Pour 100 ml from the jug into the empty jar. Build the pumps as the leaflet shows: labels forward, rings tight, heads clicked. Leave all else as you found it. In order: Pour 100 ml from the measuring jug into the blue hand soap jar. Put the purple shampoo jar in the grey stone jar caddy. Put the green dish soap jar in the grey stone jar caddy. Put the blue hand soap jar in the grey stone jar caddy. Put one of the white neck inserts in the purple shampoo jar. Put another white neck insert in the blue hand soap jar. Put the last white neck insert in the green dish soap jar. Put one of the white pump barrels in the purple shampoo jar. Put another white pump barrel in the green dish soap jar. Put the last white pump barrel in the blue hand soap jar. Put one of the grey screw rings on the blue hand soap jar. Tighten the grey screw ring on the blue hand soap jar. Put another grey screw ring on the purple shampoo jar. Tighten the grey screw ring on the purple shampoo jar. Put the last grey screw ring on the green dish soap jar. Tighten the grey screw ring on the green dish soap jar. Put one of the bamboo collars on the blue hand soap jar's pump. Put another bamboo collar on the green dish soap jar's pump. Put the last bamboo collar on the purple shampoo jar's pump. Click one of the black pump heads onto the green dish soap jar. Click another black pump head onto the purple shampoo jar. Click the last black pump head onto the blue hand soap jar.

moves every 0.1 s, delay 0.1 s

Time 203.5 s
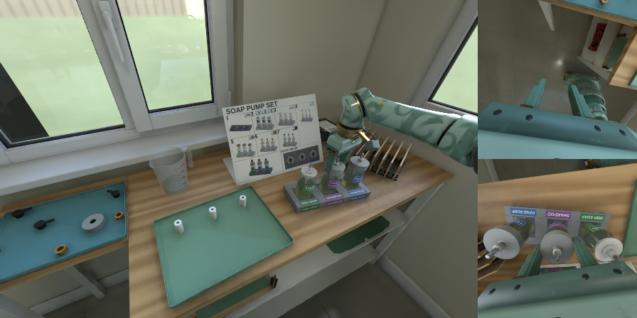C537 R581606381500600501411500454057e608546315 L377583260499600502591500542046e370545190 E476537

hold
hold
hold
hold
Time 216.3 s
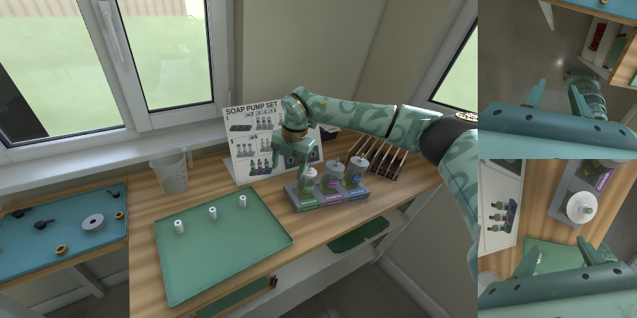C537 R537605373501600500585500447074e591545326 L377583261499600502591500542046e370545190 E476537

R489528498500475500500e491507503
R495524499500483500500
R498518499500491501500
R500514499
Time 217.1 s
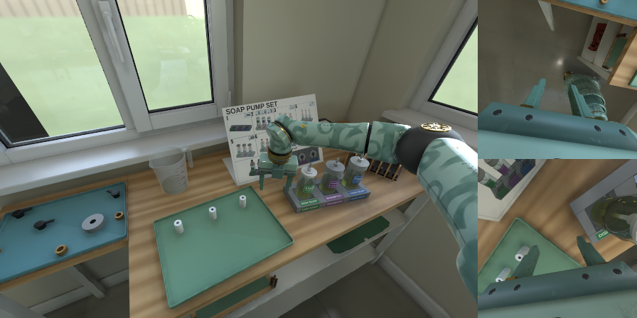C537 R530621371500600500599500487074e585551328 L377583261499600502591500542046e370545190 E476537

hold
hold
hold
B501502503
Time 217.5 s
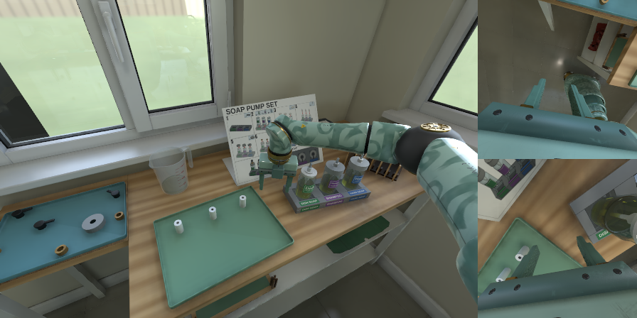C537 R530621371500600500599500487074e585551328 L377584261499600502591500542046e370545190 E476537

B504508511
B509517522
B513525534
B516532543
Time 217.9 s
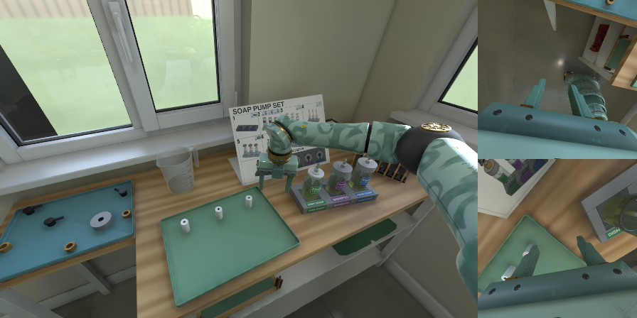C537 R530621371500600500599500487074e584551328 L377583260499600502591500543046e369545190 E476537

B518538551
B520543557
B522547562
B523549564
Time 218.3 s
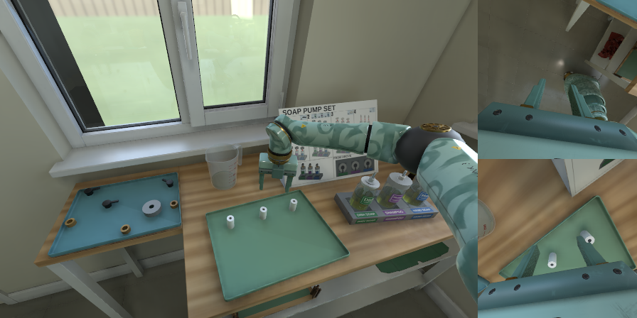C537 R530621371500600500599500487074e585551327 L377583260499600502591500542046e370545190 E476537

B522549564
B522547563
B520543558
B519540553
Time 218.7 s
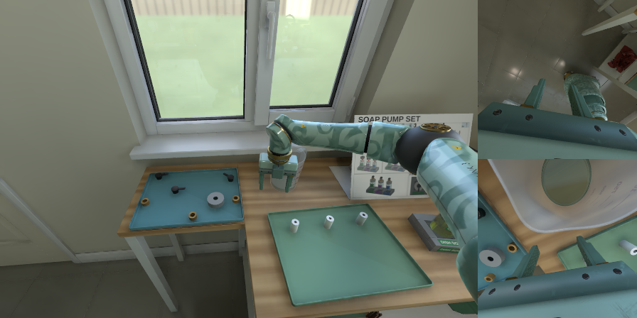C537 R531621371501600500599499487074e586551328 L377584261500600502591500542046e371545190 E476537

B516534545
B513527536
B509519526
B506510514
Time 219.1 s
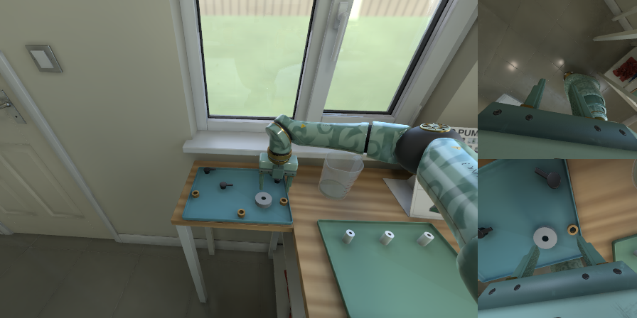C537 R531621371501600500599499487074e586551328 L377584261500600502591500542046e371545190 E476537

hold
hold
hold
hold
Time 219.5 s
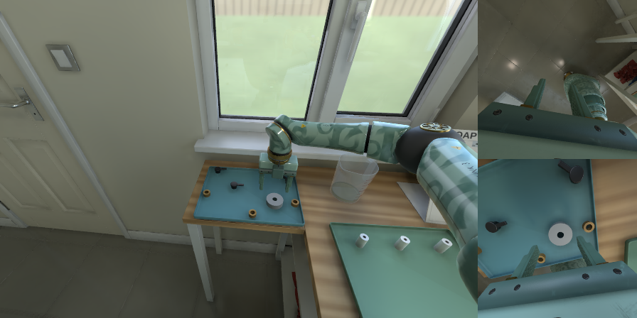C537 R530621371500600500599500487074e585551327 L377583261499600502591500542046e370545190 E476537

hold
hold
hold
hold
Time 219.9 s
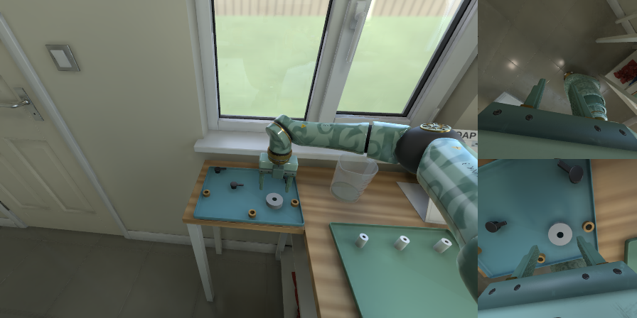C537 R530621371500600500599500487074e585551327 L377584261499600502591500542046e370545190 E476537

hold
hold
hold
hold
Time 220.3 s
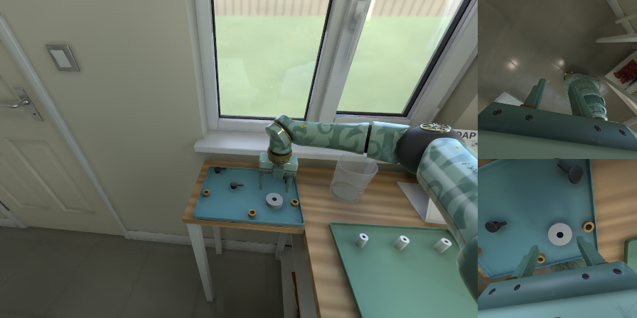C537 R530621371500600500599500487074e585551328 L377584261499600502591500542046e370545190 E476537

hold
hold
hold
hold
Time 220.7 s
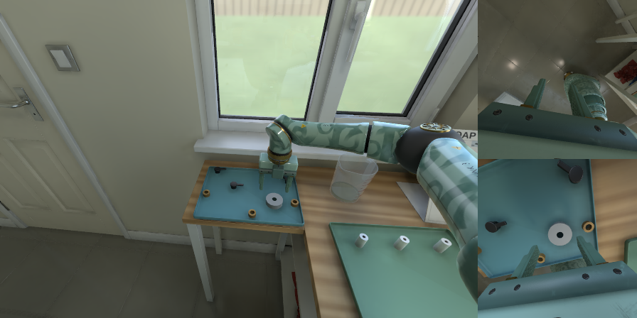C537 R530621371500600500599500487074e585551328 L377584261499600502591500542046e370545190 E476537

hold
hold
hold
hold
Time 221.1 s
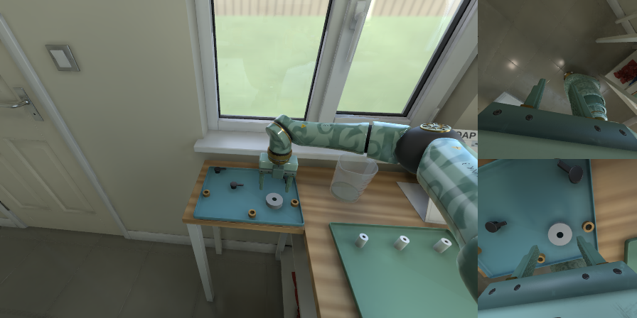C537 R530621371500600500599500487074e585551328 L377584261499600502591500542046e370545190 E476537

hold
hold
hold
hold
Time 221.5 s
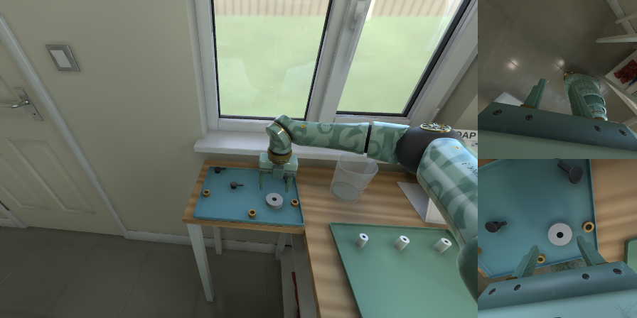C537 R530621371500600500599500487074e585551328 L377584261499600502591500542046e370545190 E476537

hold
hold
hold
hold
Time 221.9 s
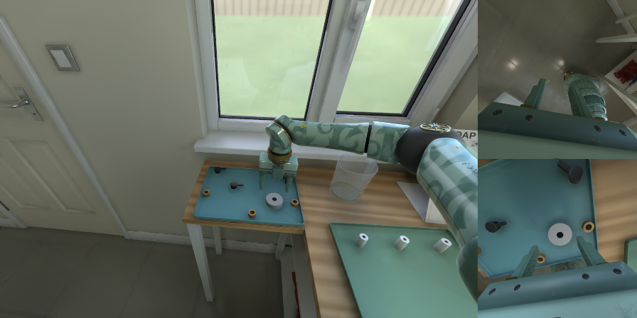C537 R530621371500600500599500487074e585551328 L377584261499600502591500542046e370545190 E476537

hold
hold
hold
hold
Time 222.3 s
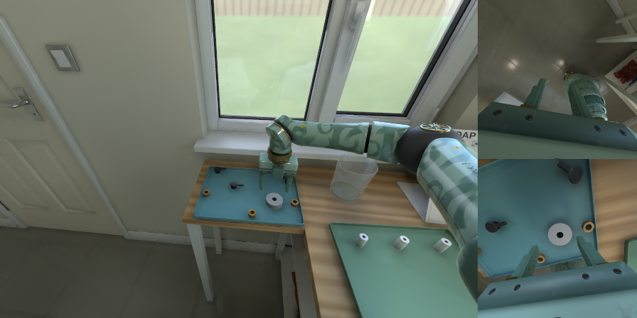C537 R530621371500600500599500487074e585551328 L377584261499600502591500542046e370545190 E476537

R501504499
R502509499
R504518499500499500500
R505525500500498500500
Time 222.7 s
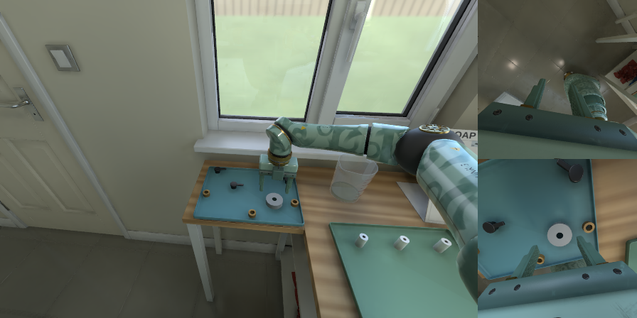C537 R531623371500600500599500487074e585552327 L377584261499600502591500542046e370545190 E476537

R504527499
R502525499
R500518500
R500511500
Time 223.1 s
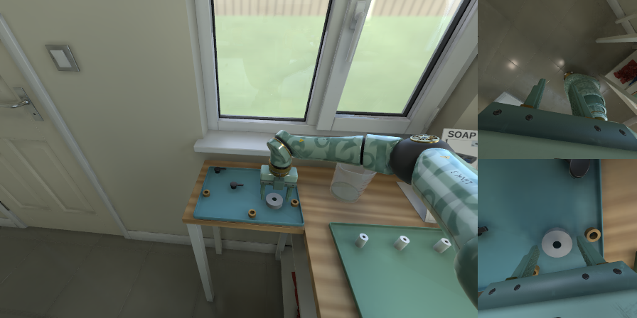C537 R532634371501600500599499488074e584557327 L377583261499600502591500542046e370545190 E476537

R500505499
hold
hold
hold
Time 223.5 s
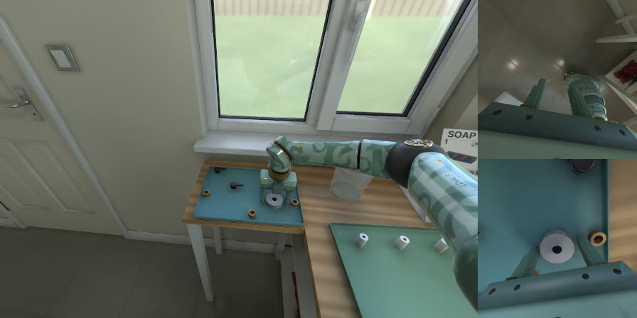C537 R532637371501600500599499489074e584558327 L377583261499600502591500542046e370545190 E476537

hold
hold
R501499500500500501460
R500499500500500501460
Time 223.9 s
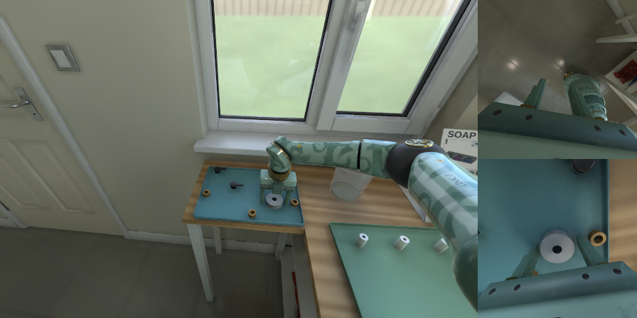C537 R532637371501600500599499489074e584558327 L377584261499600502591500542046e370545190 E476537

R500500500500500500460
R500500500500500500490
R500500500500500500490
R500500500500500500490
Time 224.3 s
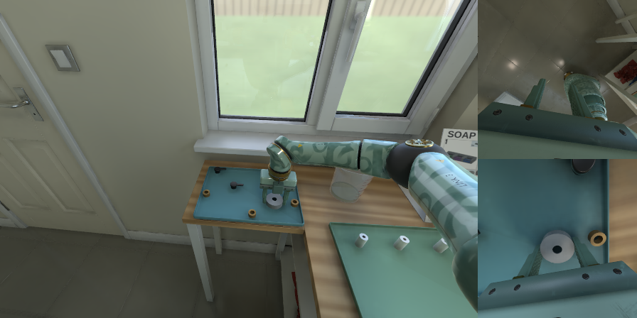C537 R532637371500600500599500488058e584558327 L377584261499600502591500542046e370545190 E476537

hold
hold
hold
hold
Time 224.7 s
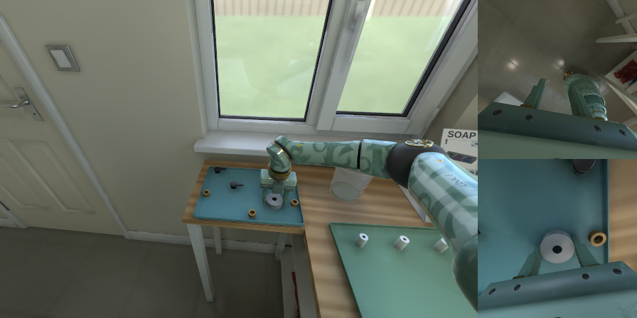C537 R532637371500600500599500488058e584558327 L377584261499600502591500542046e370545190 E476537

hold
hold
hold
hold
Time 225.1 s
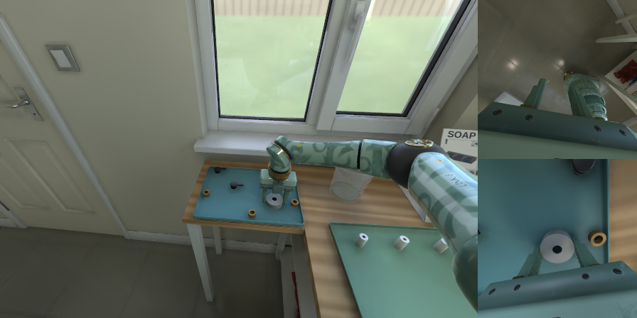C537 R532637371500600500599500488058e584558327 L377584261499600502591500542046e370545190 E476537

R501499499
R501494500
R501488501500498500500
R502483501500491500500
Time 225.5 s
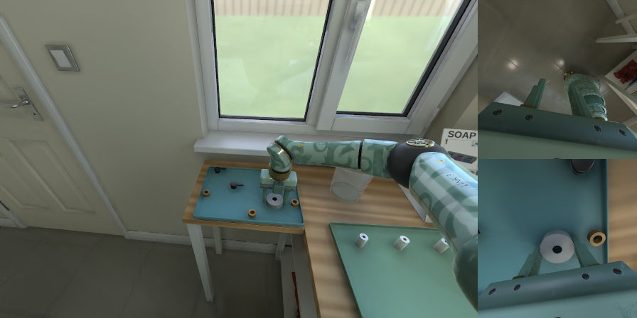C537 R532636371500600500599500489058e584558327 L377584261499600502591500542046e370545190 E476537

R505479503500483500500
R510474507500474500500
R516470511500467500500
R522467516500460500500
